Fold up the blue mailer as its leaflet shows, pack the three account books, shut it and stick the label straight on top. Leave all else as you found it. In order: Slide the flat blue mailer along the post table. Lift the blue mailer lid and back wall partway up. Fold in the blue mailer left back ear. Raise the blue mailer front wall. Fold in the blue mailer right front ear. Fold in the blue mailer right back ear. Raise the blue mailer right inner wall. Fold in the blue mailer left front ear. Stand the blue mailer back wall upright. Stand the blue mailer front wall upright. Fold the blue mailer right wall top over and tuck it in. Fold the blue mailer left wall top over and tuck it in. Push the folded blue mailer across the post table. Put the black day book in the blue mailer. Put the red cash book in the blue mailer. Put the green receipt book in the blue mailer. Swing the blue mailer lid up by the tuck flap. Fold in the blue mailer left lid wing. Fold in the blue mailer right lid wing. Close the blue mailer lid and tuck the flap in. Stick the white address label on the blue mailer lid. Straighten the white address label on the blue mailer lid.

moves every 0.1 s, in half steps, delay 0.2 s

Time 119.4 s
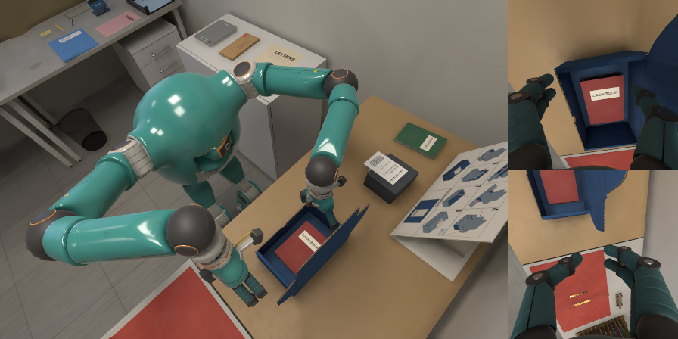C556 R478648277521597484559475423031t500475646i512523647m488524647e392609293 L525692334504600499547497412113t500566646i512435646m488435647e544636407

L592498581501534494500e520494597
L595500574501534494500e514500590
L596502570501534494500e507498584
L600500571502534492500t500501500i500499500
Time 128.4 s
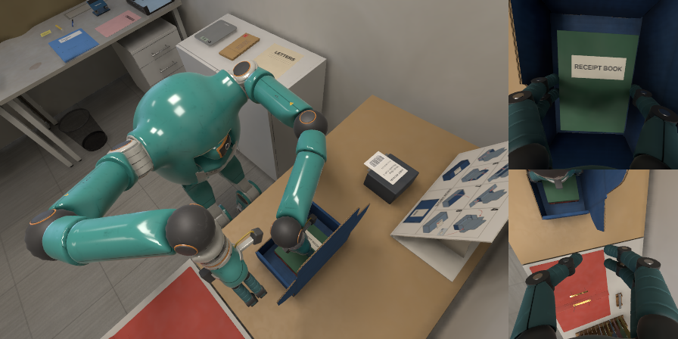C556 R478648277521597484559475423031t500475646i512523647m488524647e392609293 L508709313518597516567500426102t500563646i512443647m488443647e519644376

Lt500503500i500494500m500494500
Lt500501500
Lt500499500
hold
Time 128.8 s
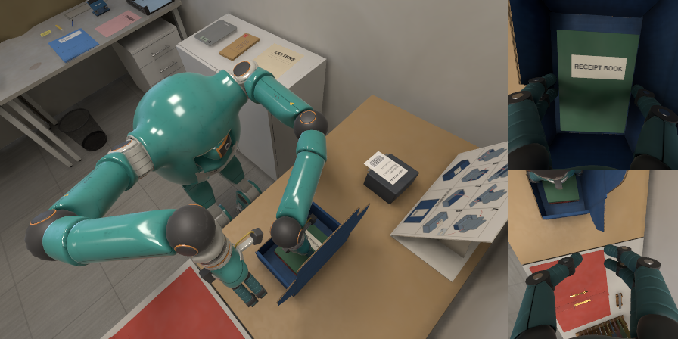C556 R478648277521597484559475423031t500475646i512523647m488524647e392609293 L508709313518597516567500426111t500566646i512438647m488438647e519644376

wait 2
L500450502
L502406507t500497500i500502500m500501500
L510412519496506501500t500495500m500503500
R505498503 L519446533491512504500t500489501i500507501m500507501
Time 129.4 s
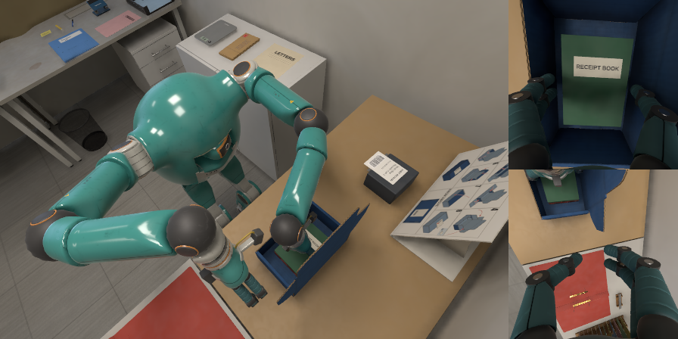C556 R478649277521597484559475423031t500475646i512523647m488524647e392609293 L508702313518597516567500426111t500565646i512437647m488437647e519642376

R540486520498498501500 L529468542489514504500t500498500i500502500m500503500
R578472537493494502500 L532478547487516503500t500498500i500503500m500503500
R596464546493494502500 L532484549486516505500t500492501i500508501m500508501
R594466545493494502500 L532484549488516505500t500499499i500503499m500504499
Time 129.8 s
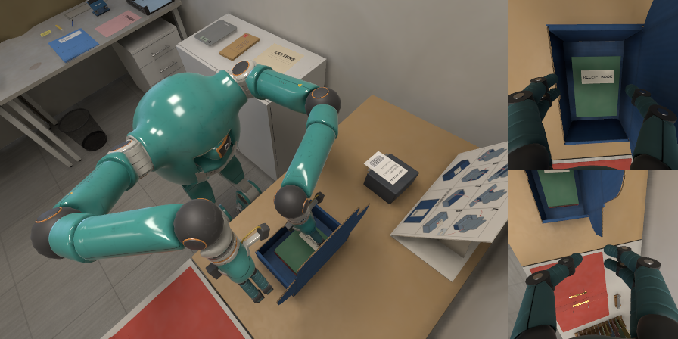C556 R483646280520596483560474424031t500475646i512523647m488524647e395608293 L512691320517598508561496421099t500558646i512441647m488442647e528634385

R585474541494494501500 L530484546488516505500t500499499i500503499m500503499
R575486532494494501500t500501500i500499500m500499500e574490544 L528484546486516505500t500501499i500502499m500503499
R554508517t500504499i500497499m500497499 L528482546487516503500t500498500i500504500m500504500
R532528504t500503500i500497500m500496500 L530482548489516504500t500497500i500505500m500506500
